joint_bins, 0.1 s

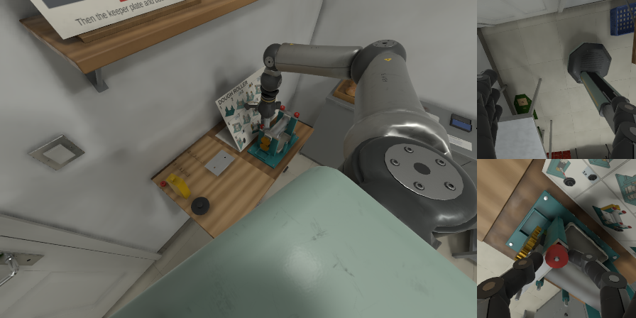R joints 88 65 -102 84 -76 0 140, 514 -482 175, -1 -1 -100, 86 -51 0, 27, tips 0 -25 146, 23 103 128, 0 20 149, -23 104 128. L joints 21 146 -8 115 -83 57 -166, 293 468 578, 0 -2 -100, 0 -100 2, 126, tips 0 76 145, 23 -74 147, 0 -74 147, -23 -74 147. Torso joints 934. Base. Head -36 56. Camera 110 -43 768, 45 -32 -83, -59 -81 0

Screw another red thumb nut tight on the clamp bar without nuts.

133 128 121 130 131 130 89 88 128 126 128 128 128 128 128 131 127 128 128 128 128 128 128 128 128 128 128 255 128 128 128 128 128 128 128 128 128 128 128 128 128 128 128 128 128 128
